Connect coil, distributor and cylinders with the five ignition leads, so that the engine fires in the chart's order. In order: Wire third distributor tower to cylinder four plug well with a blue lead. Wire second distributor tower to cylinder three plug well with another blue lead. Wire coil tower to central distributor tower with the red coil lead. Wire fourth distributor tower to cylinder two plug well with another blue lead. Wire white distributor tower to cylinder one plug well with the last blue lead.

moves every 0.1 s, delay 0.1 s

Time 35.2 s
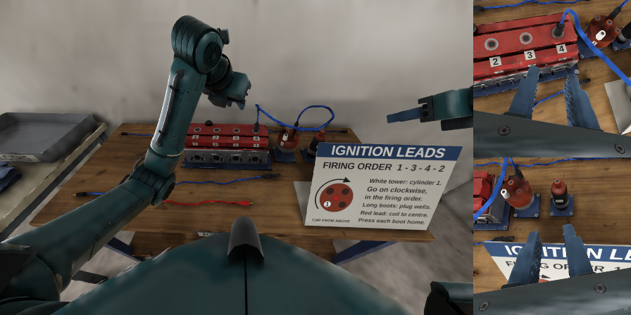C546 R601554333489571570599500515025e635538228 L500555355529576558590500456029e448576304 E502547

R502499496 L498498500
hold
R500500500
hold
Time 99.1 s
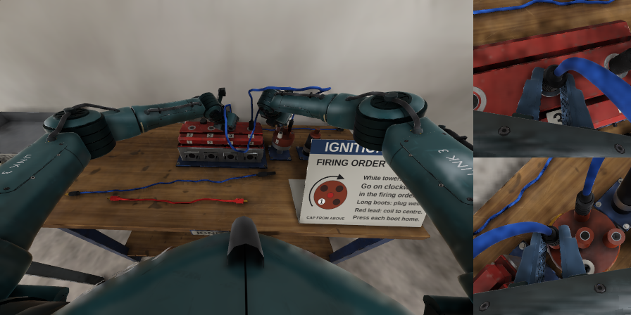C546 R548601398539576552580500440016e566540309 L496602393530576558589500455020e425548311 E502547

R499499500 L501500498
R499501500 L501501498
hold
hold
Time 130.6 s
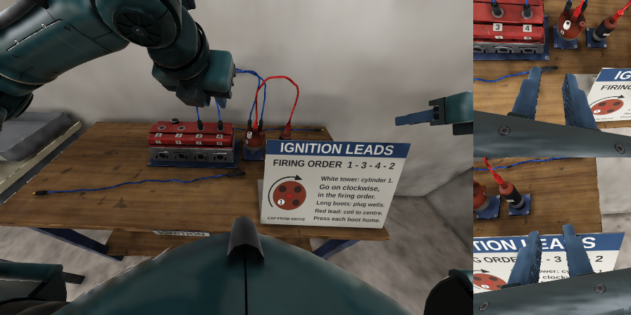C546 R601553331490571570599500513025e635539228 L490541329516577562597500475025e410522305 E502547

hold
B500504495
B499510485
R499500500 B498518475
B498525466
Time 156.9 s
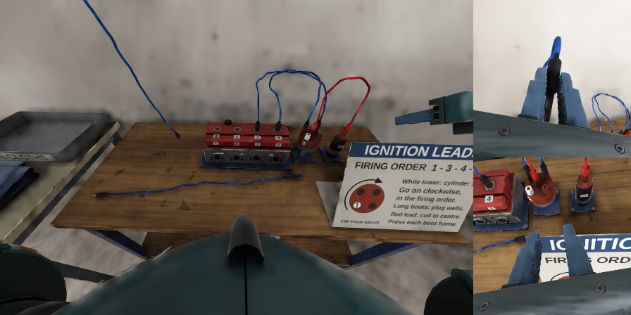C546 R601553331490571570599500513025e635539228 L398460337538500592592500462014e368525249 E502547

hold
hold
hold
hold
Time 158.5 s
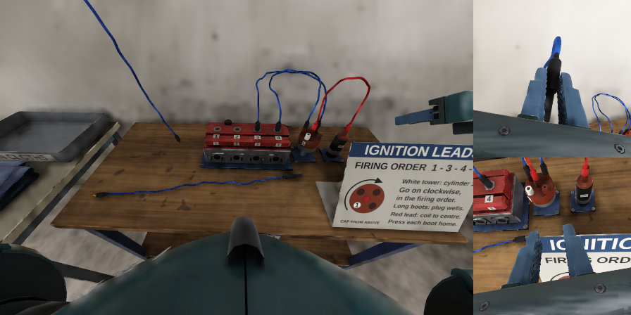C546 R601553331490571570599500513025e635539228 L398460337538500592592500462014e368525249 E502547

hold
hold
hold
hold
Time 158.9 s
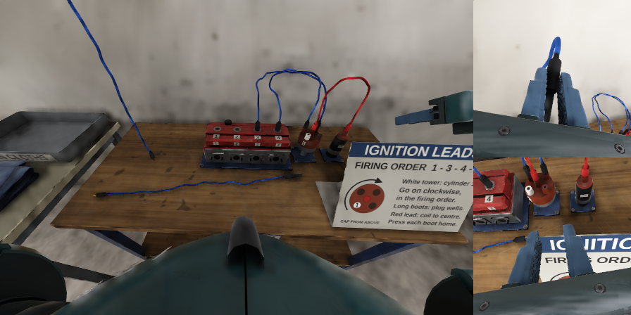C546 R601553331490571570599500513025e635539228 L398460337538500592592500462014e368525249 E502547

hold
hold
hold
hold
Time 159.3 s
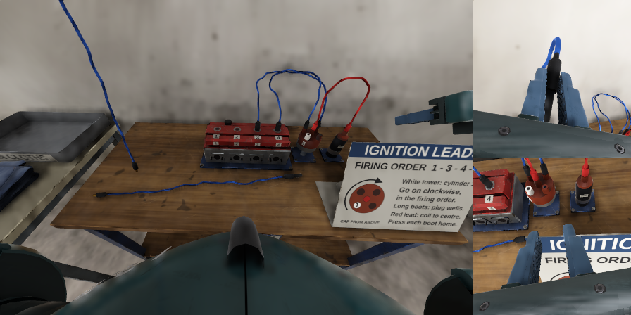C546 R601553331490571570599500513025e635539228 L398460337538500592592500462014e368525249 E502547

hold
hold
hold
hold
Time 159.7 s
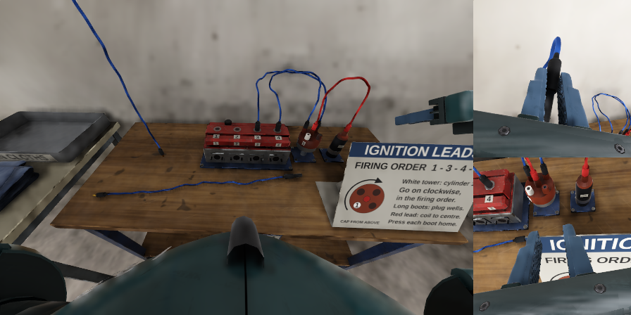C546 R601553331490571570599500513025e635539228 L398460337538500592592500462014e368525249 E502547

hold
hold
hold
hold
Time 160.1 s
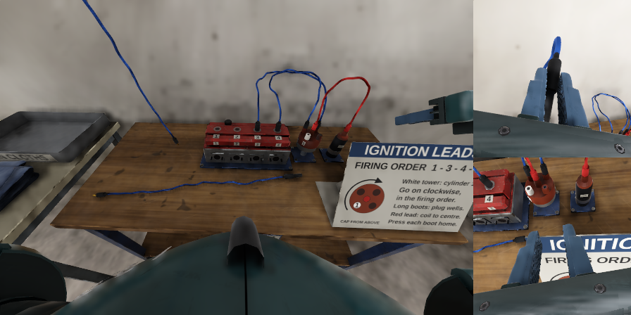C546 R601553331490571570599500513025e635539228 L398460337538500592592500462014e368525249 E502547

hold
hold
hold
hold
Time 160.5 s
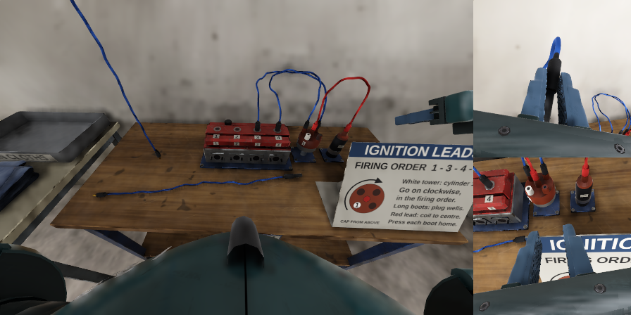C546 R601553331490571570599500513025e635539228 L398460337538500592592500462014e368525249 E502547

hold
hold
hold
hold
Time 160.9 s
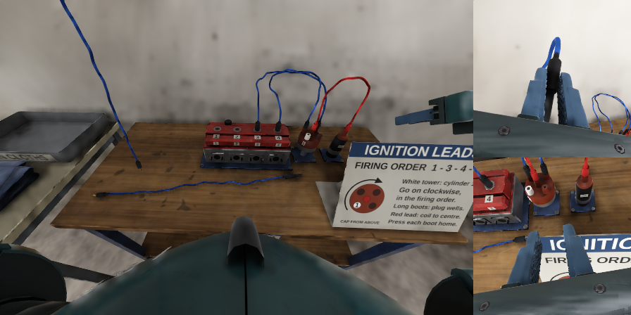C546 R601553331490571570599500513025e635539228 L398460337538500592592500462014e368525249 E502547

hold
hold
hold
hold
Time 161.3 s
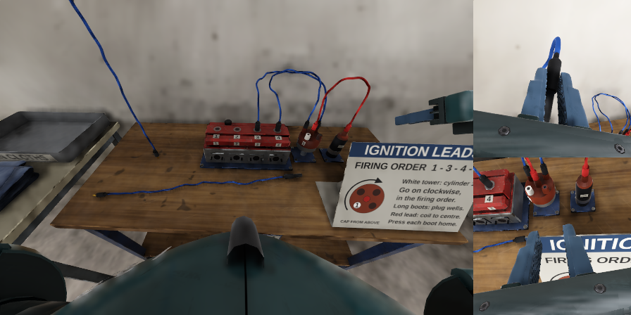C546 R601553331490571570599500513025e635539228 L398460337538500592592500462014e368525249 E502547

hold
hold
hold
hold
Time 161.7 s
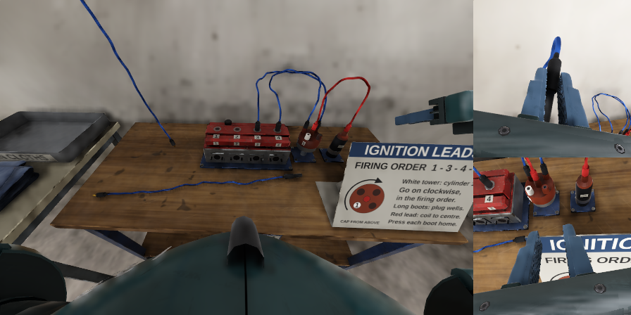C546 R601553331490571570599500513025e635539228 L398460337538500592592500462014e368525249 E502547

hold
hold
hold
hold
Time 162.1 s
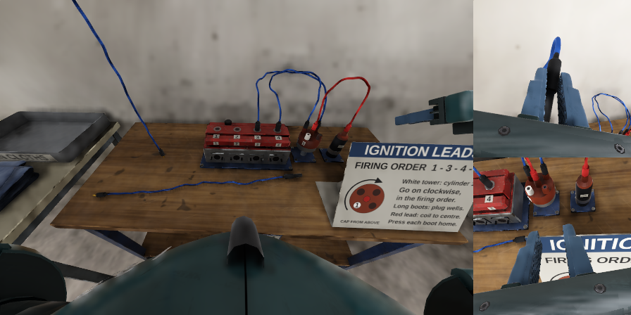C546 R601553331490571570599500513025e635539228 L398460337538500592592500462014e368525249 E502547

hold
hold
hold
hold
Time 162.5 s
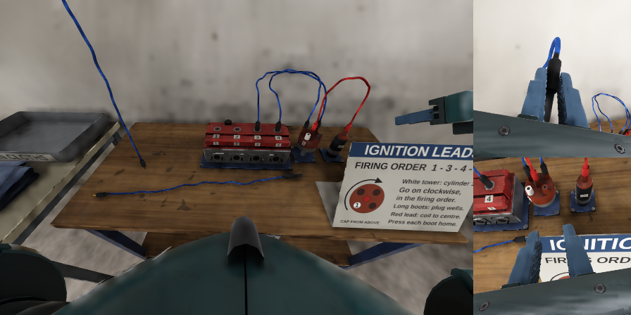C546 R601553331490571570599500513025e635539228 L398460337538500592592500462014e368525249 E502547

hold
hold
hold
hold
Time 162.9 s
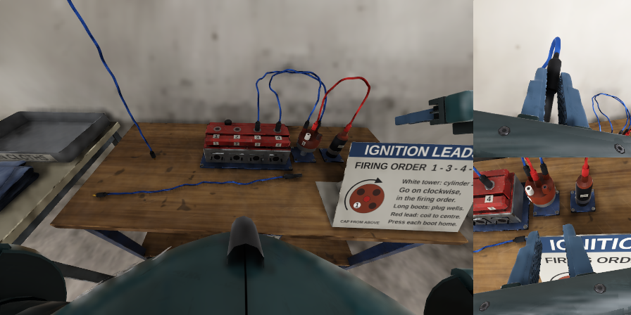C546 R601553331490571570599500513025e635539228 L398460337538500592592500462014e368525249 E502547

hold
hold
hold
hold
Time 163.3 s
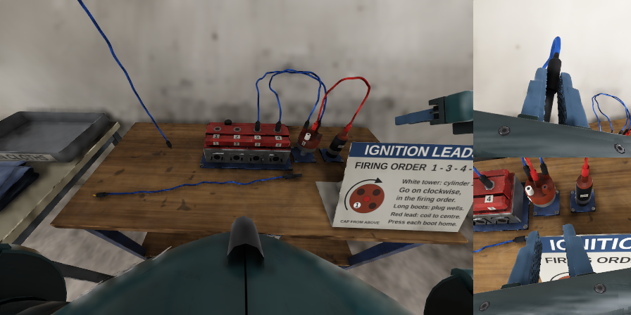C546 R601553331490571570599500513025e635539228 L398460337538500592592500462014e368525249 E502547

hold
hold
hold
hold
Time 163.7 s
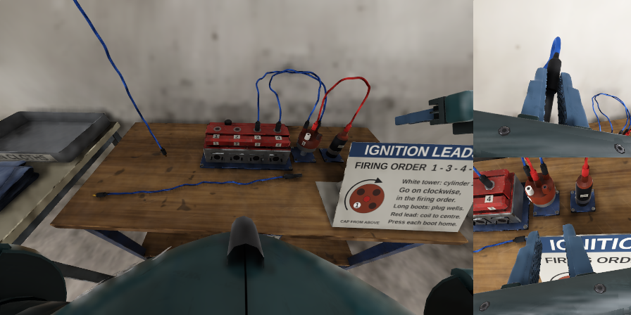C546 R601553331490571570599500513025e635539228 L398460337538500592592500462014e368525249 E502547

hold
hold
hold
hold
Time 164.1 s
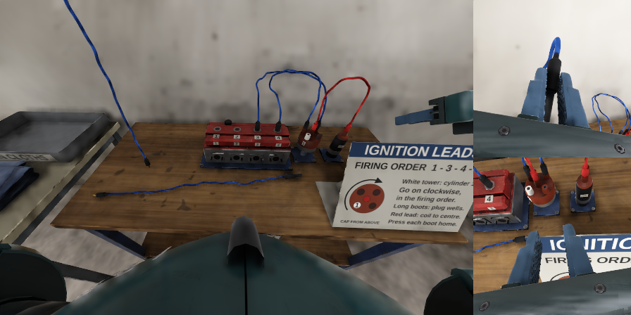C546 R601553331490571570599500513025e635539228 L398460337538500592592500462014e368525249 E502547

hold
hold
hold
hold
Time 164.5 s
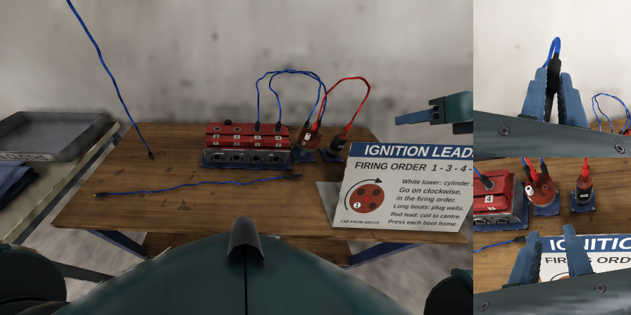C546 R601553331490571570599500513025e635539228 L398460337538500592592500462014e368525249 E502547

hold
hold
hold
hold
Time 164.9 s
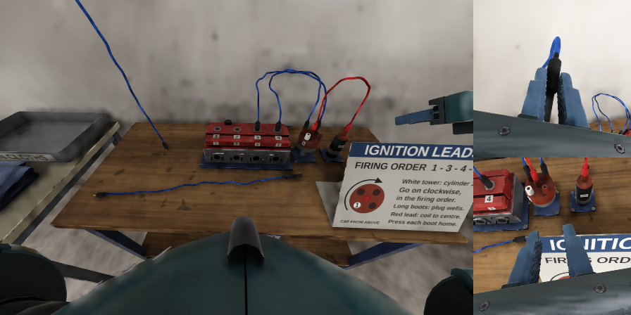C546 R601553331490571570599500513025e635539228 L398460337538500592592500462014e368525249 E502547

hold
hold
hold
hold
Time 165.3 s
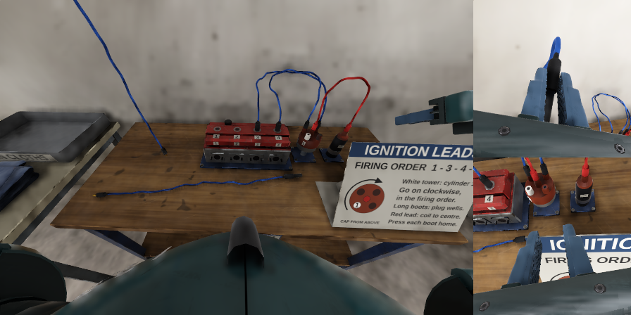C546 R601553331490571570599500513025e635539228 L398460337538500592592500462014e368525249 E502547

hold
hold
hold
hold
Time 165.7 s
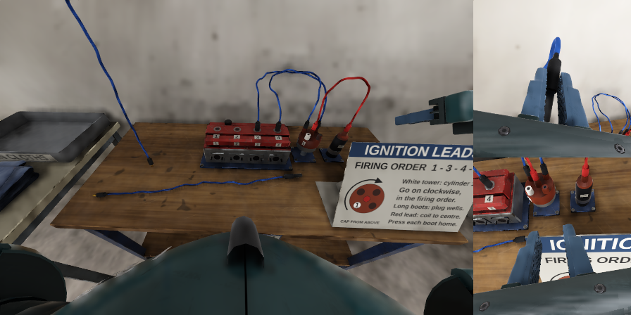C546 R601553331490571570599500513025e635539228 L398460337538500592592500462014e368525249 E502547

hold
hold
hold
hold
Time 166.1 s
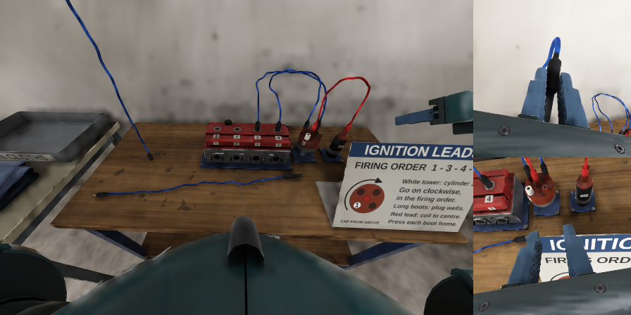C546 R601553331490571570599500513025e635539228 L398460337538500592592500462014e368525249 E502547

hold
hold
hold
L504500498500503500500
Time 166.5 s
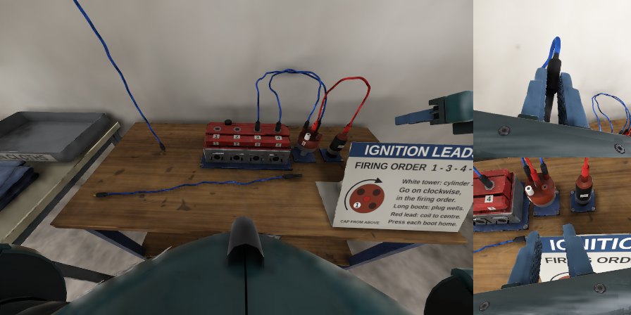C546 R601553331490571570599500513025e635539228 L398460337538500592592500462014e368525249 E502547

L509500496500506500500
L516499492500510500500
L522499488501515499500
L526499486501518499500
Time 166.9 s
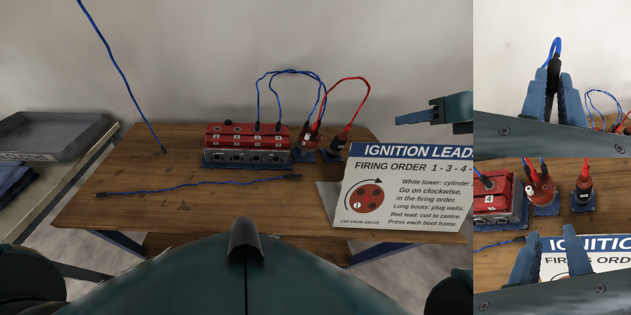C546 R601553331490571570599500513025e635539228 L401460335546500589589500454014e368525249 E502547

L526500485500519500500
L527500485500519500500
L528500485501519500500
L529501486501519500500
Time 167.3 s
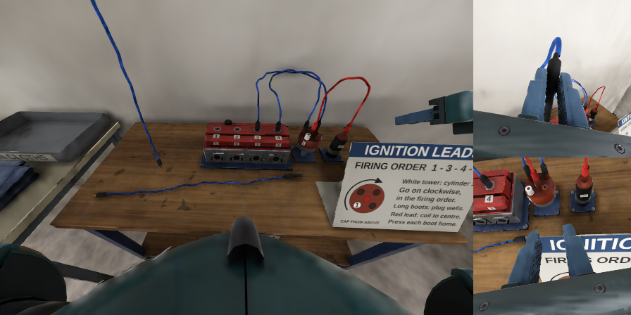C546 R601553331490571570599500513025e635539228 L414461328570500571571500430014e368525251 E502547

L530502487500519500500
L533503489500519499500
L537505490501519499500
L545508492501518500500e503495509
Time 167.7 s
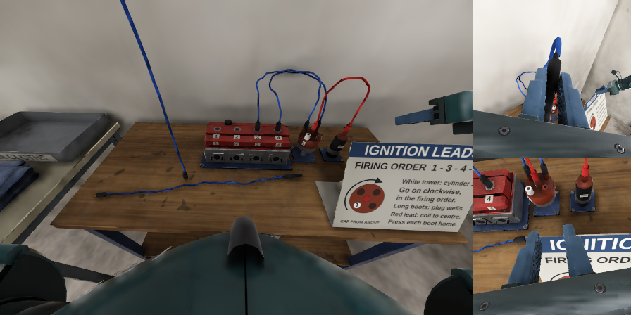C546 R601553331490571570599500513025e635539228 L427462323587499549549500413014e369524255 E502547

L552511494500516500500
L556512497500515500500
L556513500500515500500e510498529
L555511500500514500500e513501535
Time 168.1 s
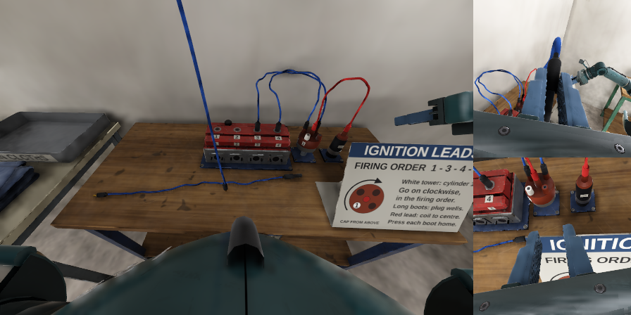C546 R601553331490571570599500513025e635539228 L449467321596500527527501404014e372522263 E502547

L555509501500513500500e518503541
L555505501500510500500e521503541
L556503501500506500500e525502541
L556500501500503499500e528503540
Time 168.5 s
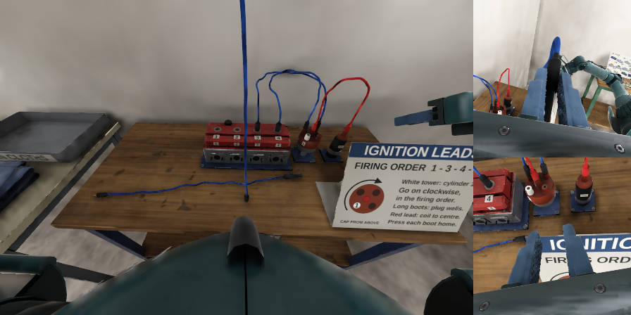C546 R601553331490571570599500513025e635540228 L473470321600500510510500400014e381523280 E502547

L555498501500502499500e530498536
L554497501501502499500e530490529
L553499501501502500500e529486523
L541510502500502502500
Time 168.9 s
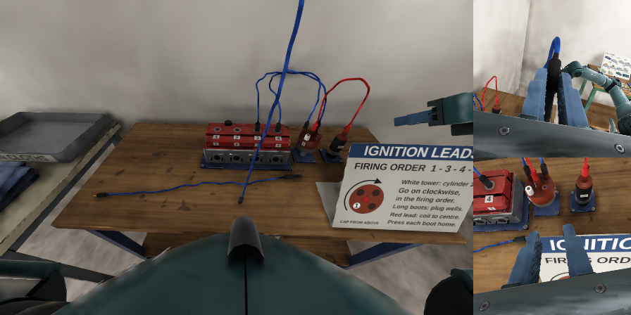C546 R601554331490571570599500513025e635540228 L497470321600500506506501400014e394520294 E502547

L523523503500502505500
L492532503499500507500
L467535502499499508500
L454534501500499507500e469519476
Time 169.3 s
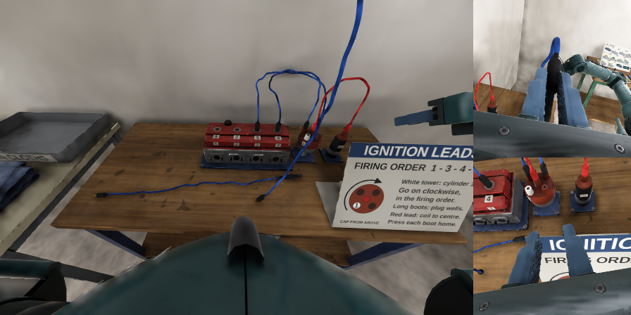C546 R601554331490571570599500513025e635540228 L501480322600508505505500400014e391523293 E502547

L453533500500500507500
L454533500499500506500
L455534500499500506500
L456535500499500506500
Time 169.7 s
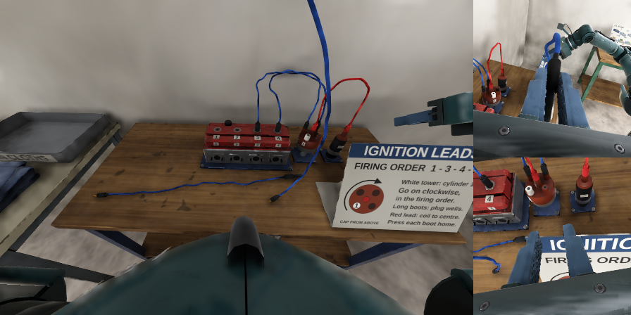C546 R601554331490571570599500513025e635540228 L482495323598517506506500400014e380532281 E502547

L459534499500499506500
L475522499e487504477
L492508499e496499492
hold
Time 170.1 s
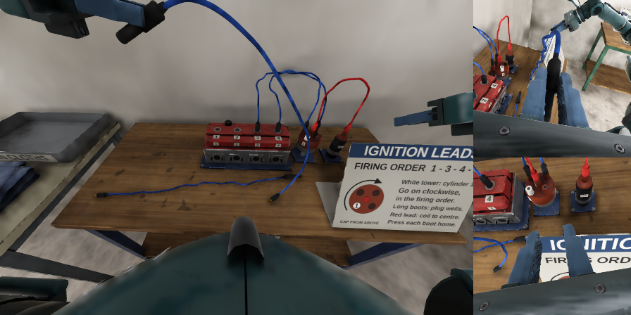C546 R601553331490571570599500513025e635540228 L468506323597523507507501400014e374535272 E502547

hold
hold
L499499500499500500500
hold
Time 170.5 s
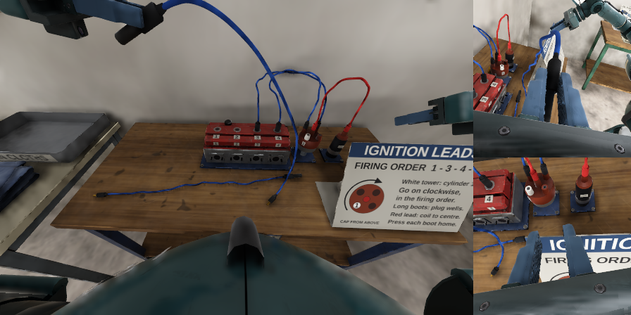C546 R601553331490571570599500513025e635540228 L468505323597523506506501400014e374535272 E502547

hold
hold
L483517500500500503500
L466534499500500507500
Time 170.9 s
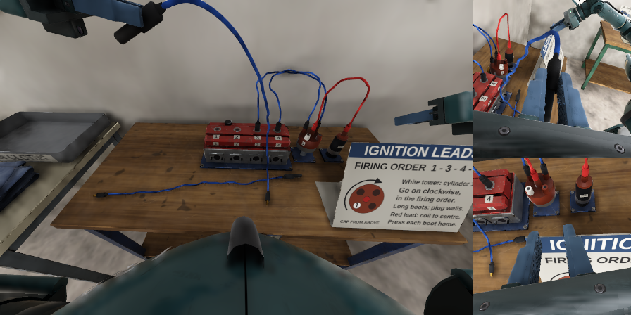C546 R601553331490571570599500513025e635540228 L468506323597524506506500400014e373536271 E502547

L459542499499500509500
L461543498499499509500
L463544499499499510500
L463544498499500510500
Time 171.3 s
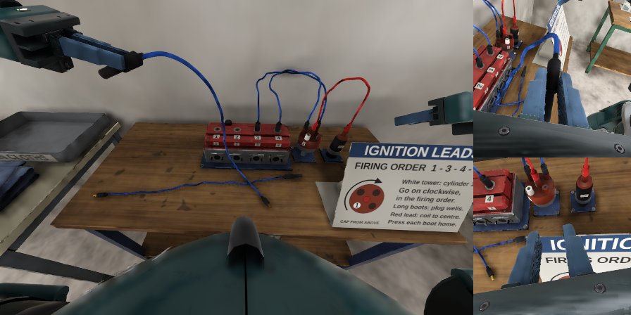C546 R601553331490571570599500513025e635540228 L451524322593536507508500400014e368538257 E502547

L463545498499500509500
L464545498499500509500
L464545498499499509500
L464546498498499509500
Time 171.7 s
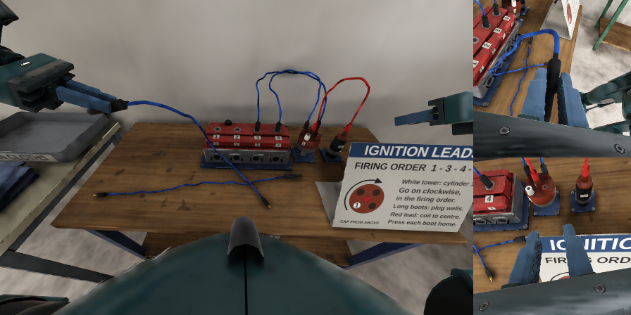C546 R601553331490571570599500513025e635540228 L435543322587548507508500400014e366538248 E502547

L464546498499499509500
L465545498499500509500
L464545498499500509500
L464545498499499509500
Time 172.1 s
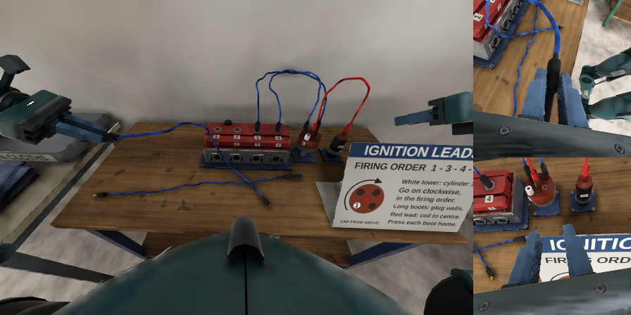C546 R601553331490571570599500513025e635540228 L420562321581559507509500400014e366537242 E502547

L464545498499499509500
L464545498499499510500
L464545498499499510500
L464544498499499509500
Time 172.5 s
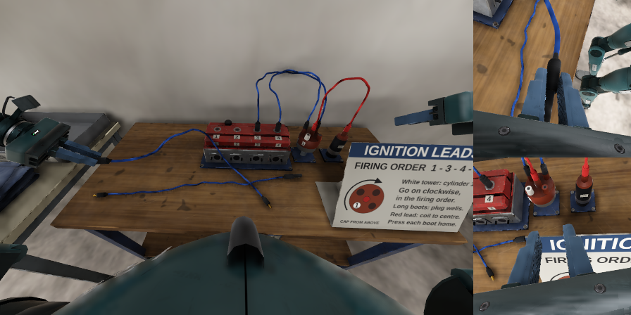C546 R601553331490571570599500513025e635540228 L405582321572569507511500401014e366537241 E502547

L464544498499500509500
L464545498499500509500
L464544499499499509500
L464544498499499509500
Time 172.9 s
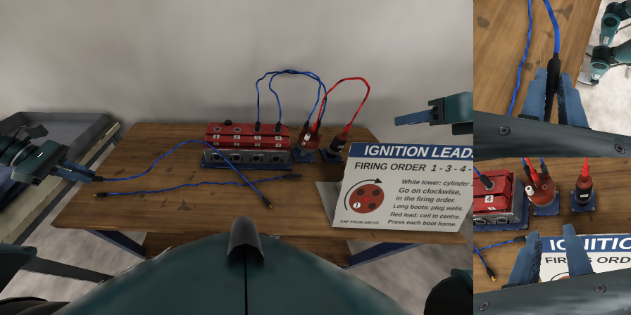C546 R601553331490571570599500513025e635540228 L389601320563578507511499401014e366539245 E502547

L464544498499499510500
L464544498499499510500
L467542499500500509500e503511515
L471540498499500507500
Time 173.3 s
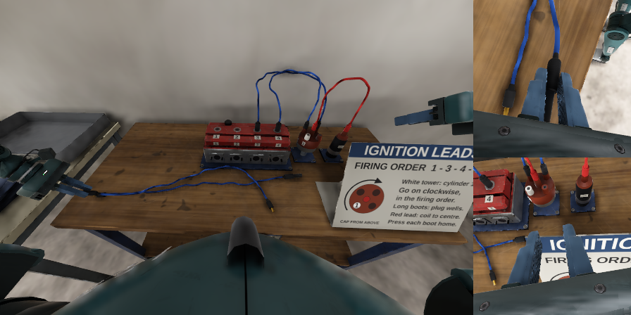C546 R601553331490571570599500513025e635539228 L374620319552585506513500401014e367545250 E502547

L479532499500500505500
L487527498
L492522500
L493520500
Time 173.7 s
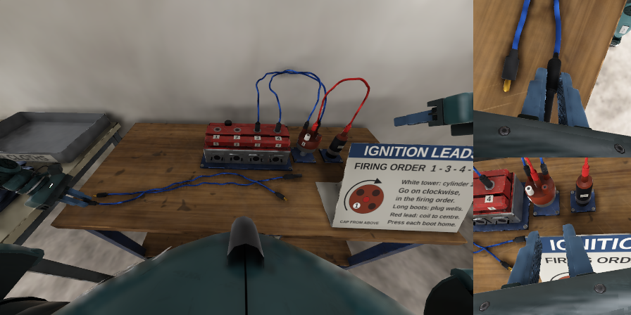C546 R601554331490571570599500513025e635540228 L366634319547588506513500401014e369551256 E502547

L495516500
L497510499
L498508499
hold
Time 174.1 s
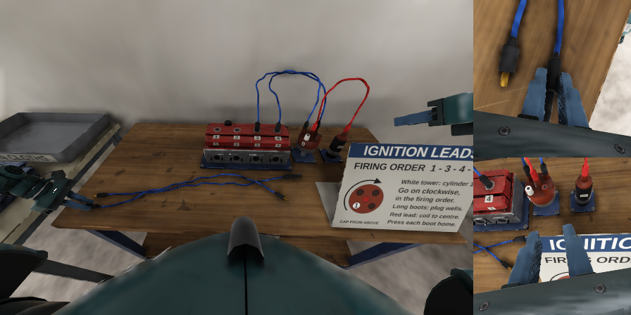C546 R601554331490571570599500513025e635540228 L364638319548587507513501401014e370554258 E502547

L499506500
hold
L500505500499500502526
hold
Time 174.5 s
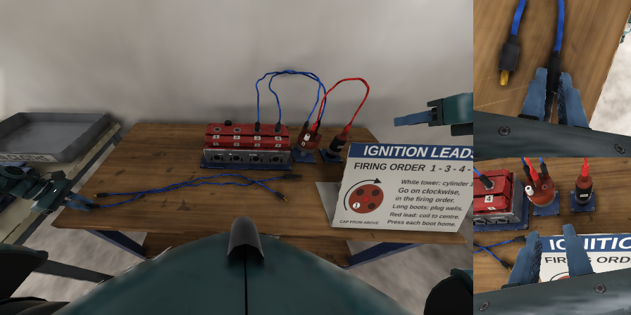C546 R601554331490571570599500513025e635540228 L364639319548587507513501401013e370554259 E502547

hold
hold
hold
hold
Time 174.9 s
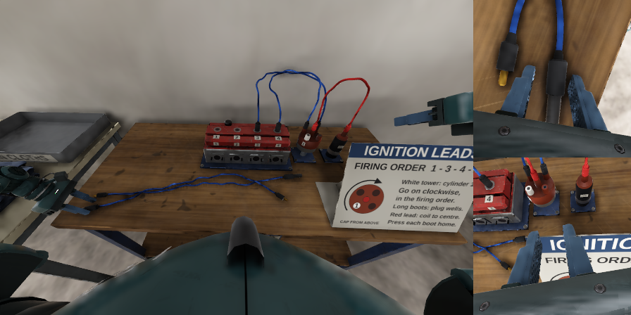C546 R601554331490571570599500513025e635540228 L364640319547588506513500401040e370554258 E502547

R499500500500500500530 L500499500
R498501500500500497500 L500496500
R496502501501500494500 L500493500
R491504502501500490500 L500488500
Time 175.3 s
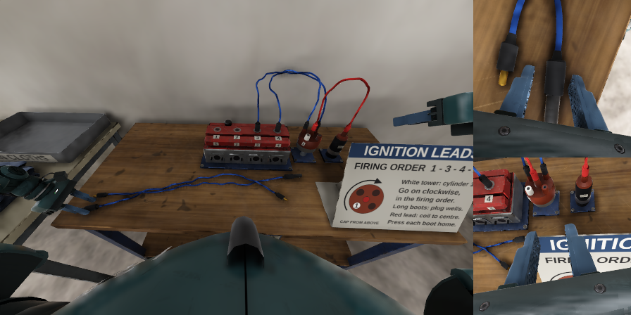C546 R600554331493571570599497513038e635539229 L364639319547588506513500401040e370553258 E502547

R487506502501500485500 L500482500
R485507501500500482500 L500479500
R485507501499500482500 L501479500500499500515
R485506502498500482500 L501483500499500503500
